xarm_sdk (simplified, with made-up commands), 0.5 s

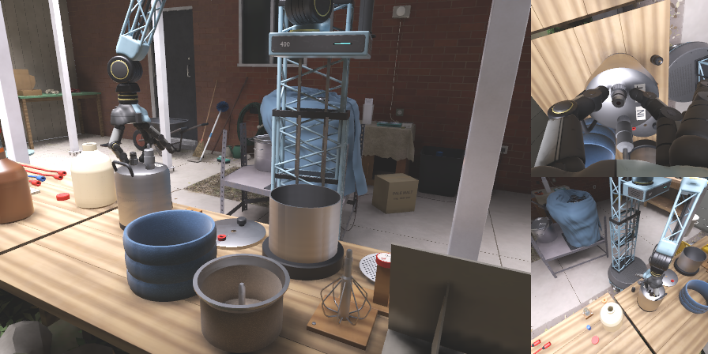R 542 -464 225, -1 -1 -100, -90 43 0, 35, tips 0 -30 176, 30 124 158, 0 28 178, -30 123 158. Camera 1492 297 507, -91 -29 -29, -31 95 1
arm.set_servo_cartesian([541.7, -464.4, 225.0, 179.9, -0.4, -115.6])
arm.set_gripper_position(194)
arm.move_thumb(0.0, -30.2, 175.8)
arm.move_index(30.3, 124.0, 157.6)
arm.move_middle(0.0, 27.8, 178.0)
arm.move_ring(-30.3, 122.7, 158.2)

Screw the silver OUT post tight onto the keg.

arm.set_servo_cartesian([541.4, -466.3, 225.6, 179.9, 0.3, -51.4])
arm.set_gripper_position(142)
arm.move_thumb(0.0, -25.2, 175.8)
arm.move_index(30.3, 124.5, 157.7)
arm.move_middle(0.0, 22.9, 178.0)
arm.move_ring(-30.3, 123.7, 157.2)
